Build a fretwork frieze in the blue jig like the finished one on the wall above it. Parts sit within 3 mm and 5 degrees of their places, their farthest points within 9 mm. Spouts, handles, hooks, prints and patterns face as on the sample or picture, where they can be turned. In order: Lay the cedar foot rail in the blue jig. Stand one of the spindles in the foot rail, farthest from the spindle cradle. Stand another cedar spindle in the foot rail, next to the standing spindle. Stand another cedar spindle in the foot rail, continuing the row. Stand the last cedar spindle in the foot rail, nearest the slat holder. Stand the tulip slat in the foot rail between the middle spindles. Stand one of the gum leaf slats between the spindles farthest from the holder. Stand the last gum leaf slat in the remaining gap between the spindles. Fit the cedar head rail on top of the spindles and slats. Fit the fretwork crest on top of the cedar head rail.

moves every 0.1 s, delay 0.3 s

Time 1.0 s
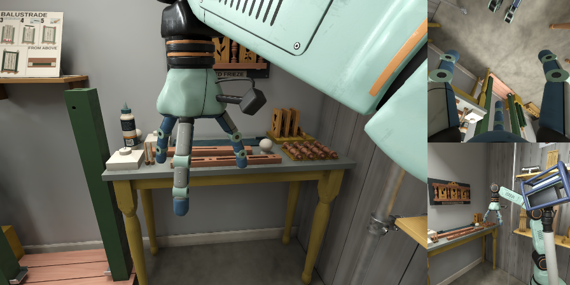C522 R497540320500600500408500461142t500418647i571541647m429541647e545521262 E477521

hold
R500498500
R500493500e500494500
R500487500e500486499
R500482500e500480498
R500478500e499480500
R500473500e496481503
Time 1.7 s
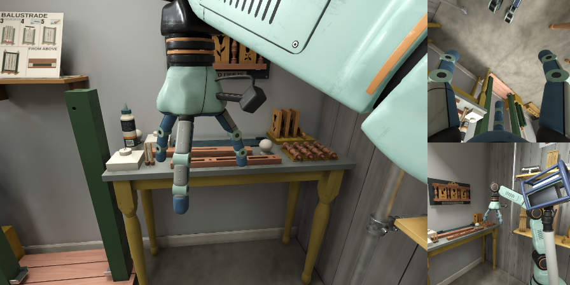C522 R497539320500600500408500461142t500418647i571541647m429541647e545522263 E477521

R500474500e497481502
R500479501e499480500
R500478501e499479500
R499477500e500478500
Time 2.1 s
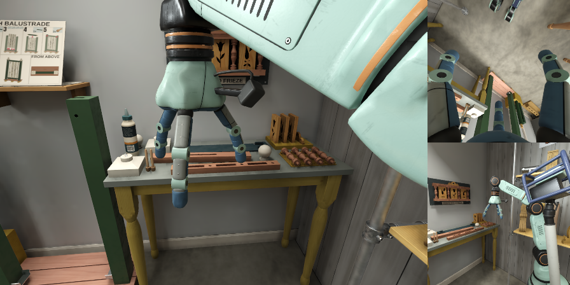C522 R497538321500600501408500461142t500418647i571541647m429541647e543523264 E477521

R499478500e501477499
R500477500e501476498
R500477501e501476498
R500477501501500500500e501475498
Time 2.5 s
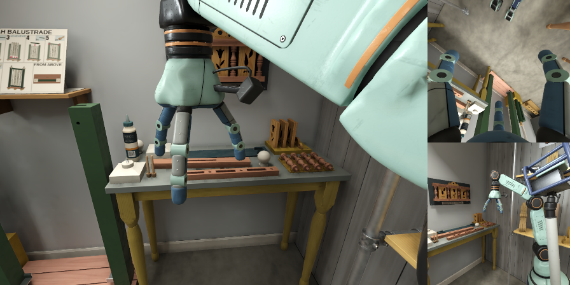C522 R497537321500600501408500461142t500418647i571541647m429541647e543523265 E477521

R500479500e502475497
R500479499e502475497
R500482500e502476497
R500486501e503475496
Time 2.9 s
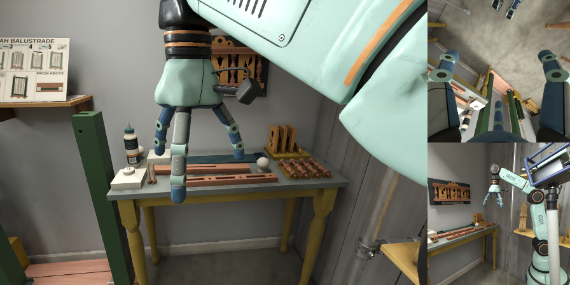C522 R496537322500600501408501461142t500418647i571541647m429541647e543523265 E477521

R500493501499500500500e503481496
hold
hold
hold
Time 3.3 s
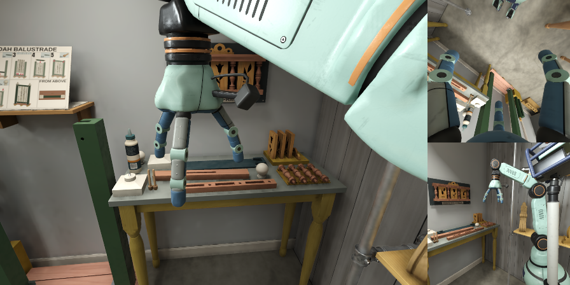C522 R496540323500600501408501461142t500418647i571541647m429541647e543521264 E477521

R501498497
hold
R499502502500501500500t500508500i493496500m507496500
R498508501500505500500t500512500i490494500m510494500
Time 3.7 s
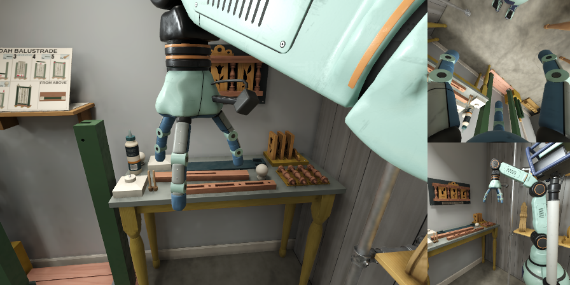C522 R496541323500600501408500461142t500418647i571541647m429541647e544520264 E477521

R496515501500510500500t500511500i490495500m510495500
R494523501500514500500t500508499i491495499m509495499
R494530502500518500500t500506500i491495500m509495500
R494531501500518500500t500505500i491494500m509494500
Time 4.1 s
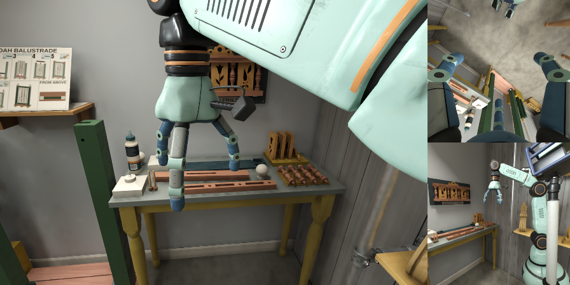C522 R496543323500600500406500466129t500428647i563536647m437536647e544520263 E477521

R494531500500518500500t500506500i490494500m510494500
R495532499500519500500t500507500i491495500m509495500
R496531499500519501500t500508500i496498500m504498500
R497531498500518501500t500508500i497498500m503498500
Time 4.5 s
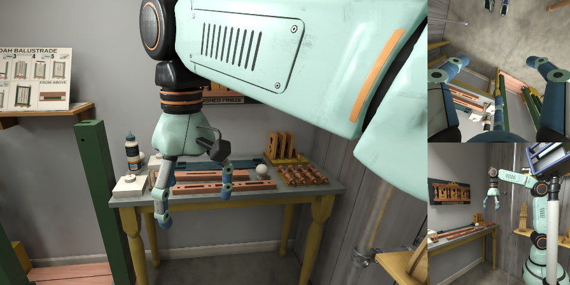C522 R493556323501600500400501492107t500435647i552530647m448530647e546520261 E477521

R498531496500518500500t500502500
R499532495500519500500t500506500i485491498m515491498
R500532494500519500500t500502500i499500500m501500500
R501530493500518500500t500503500
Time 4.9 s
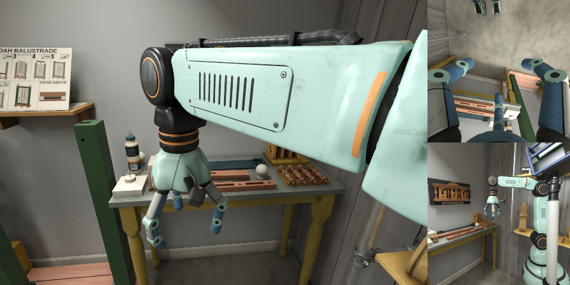C522 R491569323500600500401500516092t500444647i546527647m454527647e548519259 E477521

R502531493500519500500t500501500
R502531492500518500500
R503531491500518500500
R504530490500519500500
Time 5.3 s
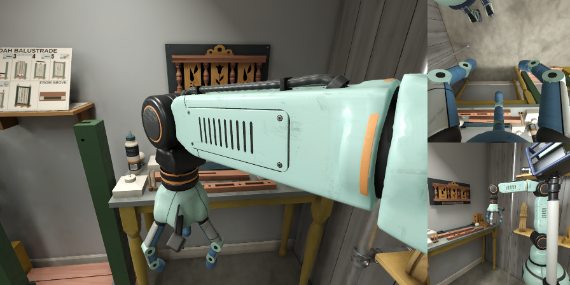C522 R491585320500600500412500547084t500448647i542525647m458525647e549519257 E477521

R505529489500519501500
R506530488500518501500
R506530488500518500500
R507529488500519500500
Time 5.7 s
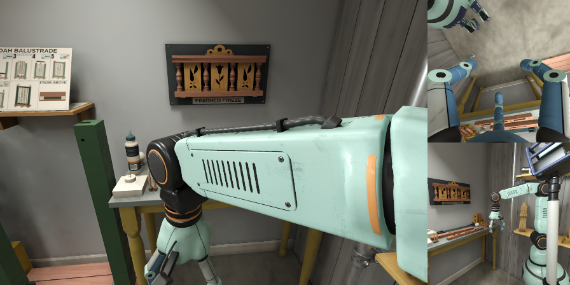C522 R492598316500600500428500570086t500448647i544526647m456526647e551519256 E477521

R507527488500518500500
R506521490500514500500
R504515493500510500500
R502507496
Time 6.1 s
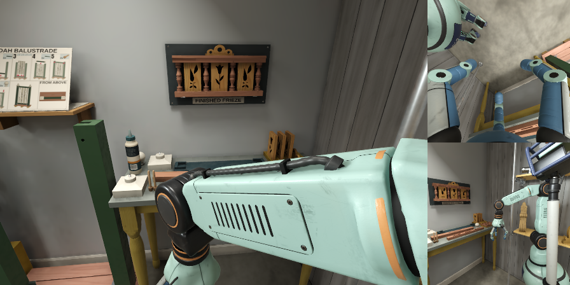C522 R495611311500600500451500587086t500448647i544526647m456526647e553519254 E477521

hold
hold
hold
B502499499
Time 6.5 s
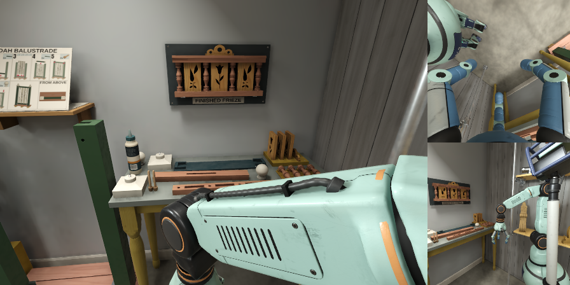C522 R497617308500600500461500592086t500448647i544526647m456526647e554519253 E477521

B507498498
B514496496
B522494495
B528492493
B534491491
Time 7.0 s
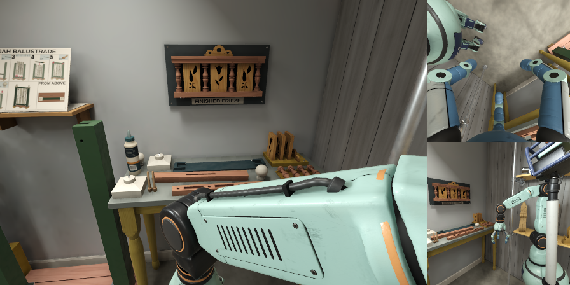C522 R497617309500600500461500592086t500448647i544526647m456526647e554519253 E477521

B540489489
B545487488
B551485486
B555485485
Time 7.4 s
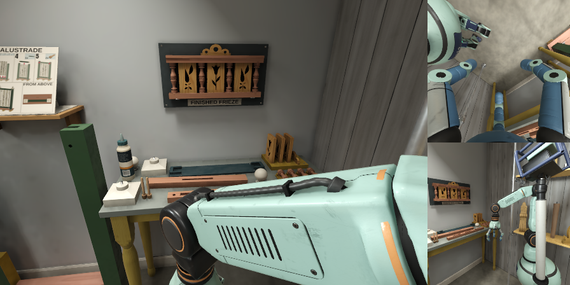C522 R497617308500600500461500592086t500448647i544526647m456526647e554519251 E477521

B557484485
B562482483
B564481483
B566481482
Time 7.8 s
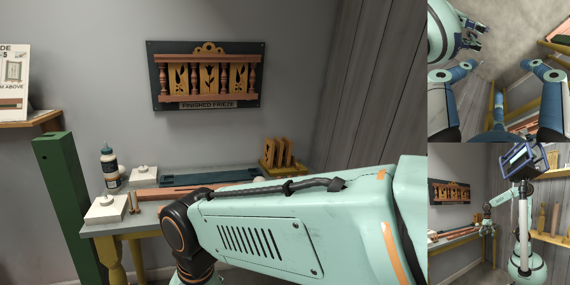C522 R497617308500600500461500592086t500448647i544526647m456526647e554519250 E477521

B568480482
B568480481
B569480481
B570480481
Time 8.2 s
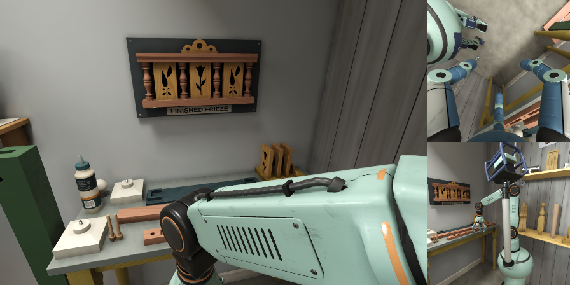C522 R497617308500600500461500592086t500448647i544526647m456526647e554519249 E477521

B569480482
B565481482
B563482483
B560483484
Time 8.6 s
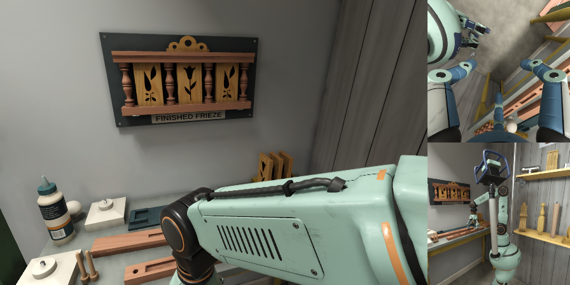C522 R497617308500600500461500592086t500448647i544526647m456526647e554519249 E477521

B557484485
B553485485
B547486487
B542488489
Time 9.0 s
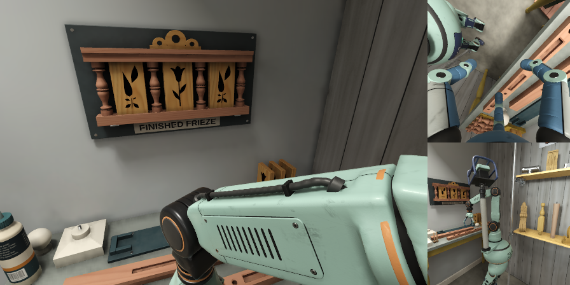C522 R497617308500600500461500592086t500448647i544526647m456526647e554519253 E477521

B537489490
B531491492
B525493493
B518495495
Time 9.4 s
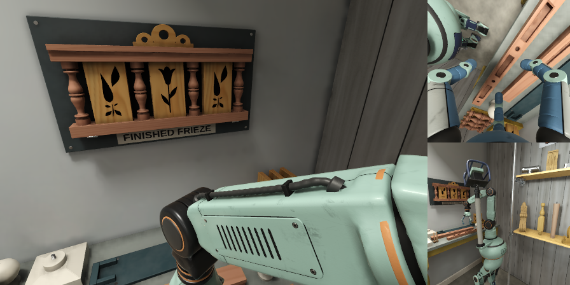C522 R497617308500600500461500592086t500448647i544526647m456526647e554519251 E477521

R500500498 B511497497
B505499499
hold
hold
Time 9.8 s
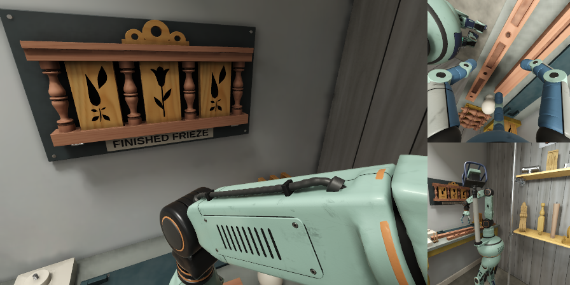C522 R497617308500600500461500592086t500448647i544526647m456526647e554519252 E477521

hold
hold
hold
E502507
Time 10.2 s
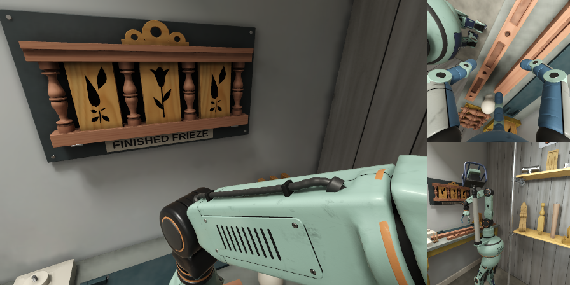C522 R497617308500600500461500592086t500448647i544526647m456526647e554519254 E477521

E507530
E514560
E520586
E521594
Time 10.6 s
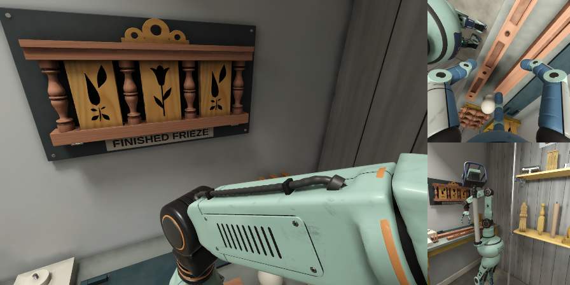C523 R497617308500600500461500592086t500448647i544526647m456526647e554519253 E477522

E518580
hold
hold
hold
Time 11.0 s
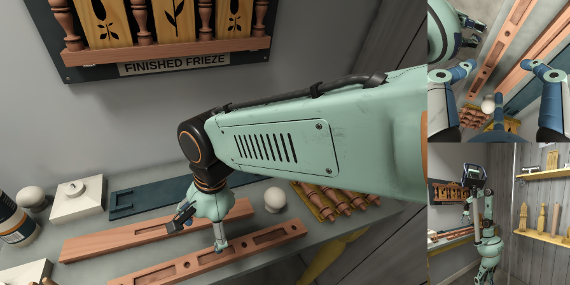C542 R503609310500600500468500595086t500448647i544526647m456526647e555511251 E482542

hold
hold
hold
hold
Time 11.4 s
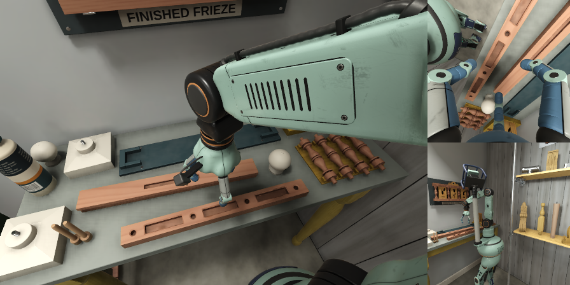C549 R505607311500600500471500596086t500448647i544526647m456526647e556509250 E483549

R501507500
R502515500
R504528500500501500500
R505539500
R506544499500501500500
R506541499
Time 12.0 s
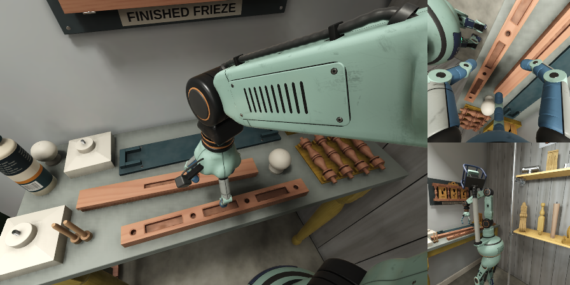C549 R506609311500600500471500596086t500448647i544526647m456526647e555509252 E483549

R505532500
R503519500
R501509500
hold
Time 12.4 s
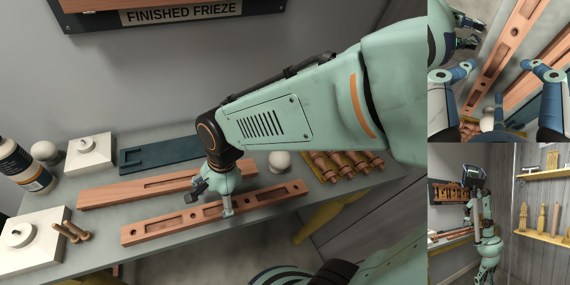C549 R508625311500600500472500596086t500449647i544526647m456526647e549509259 E483549

hold
hold
R500504499
R500510499
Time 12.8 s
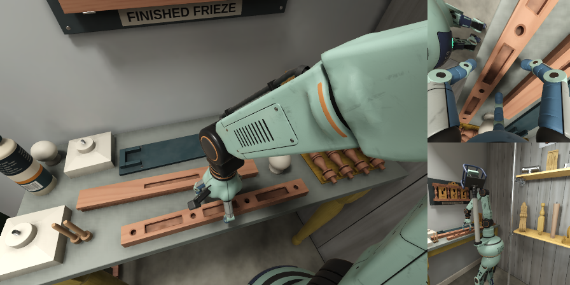C549 R509633311500600500472500596086t500449647i544526647m456526647e547510262 E483549

R500516500
R500518500
R500516500
R500510500
R500505500
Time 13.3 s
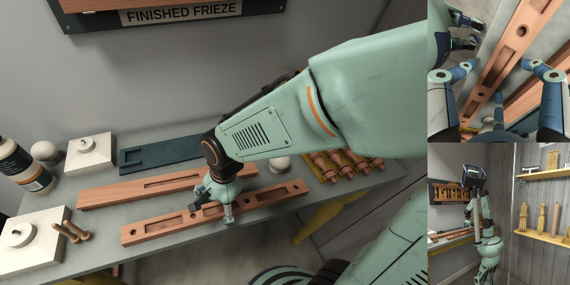C549 R509637311500600500472500596086t500449647i544526647m456526647e545510265 E483549

hold
hold
hold
Rt500511500
